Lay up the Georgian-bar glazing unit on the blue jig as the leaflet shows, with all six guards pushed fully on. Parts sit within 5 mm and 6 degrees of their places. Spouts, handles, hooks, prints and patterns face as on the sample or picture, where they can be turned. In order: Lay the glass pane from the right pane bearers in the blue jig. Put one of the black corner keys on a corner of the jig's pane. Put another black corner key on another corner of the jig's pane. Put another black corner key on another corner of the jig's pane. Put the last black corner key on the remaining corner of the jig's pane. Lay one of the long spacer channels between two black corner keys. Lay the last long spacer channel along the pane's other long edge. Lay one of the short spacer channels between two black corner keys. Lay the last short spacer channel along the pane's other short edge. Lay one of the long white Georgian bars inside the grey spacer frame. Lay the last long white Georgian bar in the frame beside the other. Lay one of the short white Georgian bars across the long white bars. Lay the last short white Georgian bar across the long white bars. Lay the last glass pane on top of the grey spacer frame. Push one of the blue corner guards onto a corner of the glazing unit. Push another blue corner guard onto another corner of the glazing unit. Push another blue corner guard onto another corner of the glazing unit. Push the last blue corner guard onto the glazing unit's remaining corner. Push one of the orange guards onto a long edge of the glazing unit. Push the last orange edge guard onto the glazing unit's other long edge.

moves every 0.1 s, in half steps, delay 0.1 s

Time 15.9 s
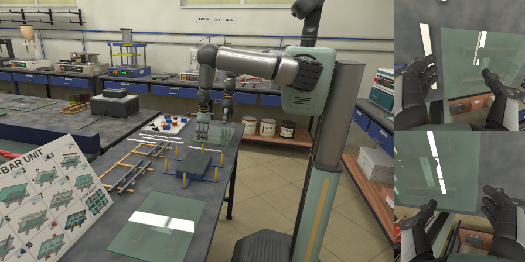C520 R551626632492596475526526593090t500445645i523553647m500553647r477553647e620524670 L514627580507597524526475593090t500555645i523447647m500447647r477448647e515516500

R493534495 L497536505
R496528492 L498528506
R496516488 L504516508
R498506486 L508506510
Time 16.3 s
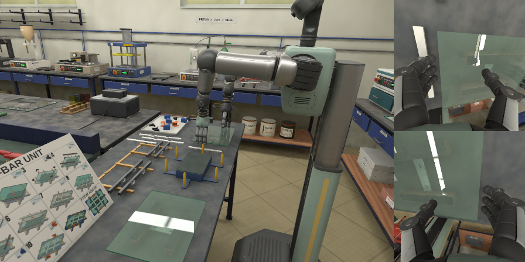C520 R549633631493596474526527593090t500445645i523553647m500553647r477553647e617526669 L513633582506597525526474593090t500555645i523447647m500447647r477448647e515521502

R496500485e483498496 L509502511
R496498485e484494498 L508498510
R495498487 L509498509
R495498489
